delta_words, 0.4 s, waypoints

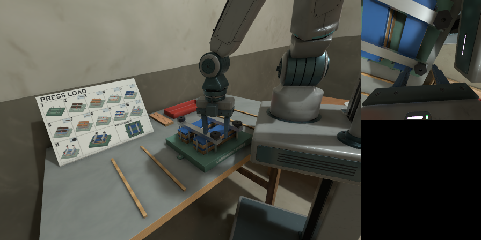R 92 286 498, 0 100 0, 89 0 -45, 60. Base. Camera 404, -4 42 91, 99 10 0

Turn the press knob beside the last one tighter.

R left 1 up 78 near 1 tipaway 0 B500500500
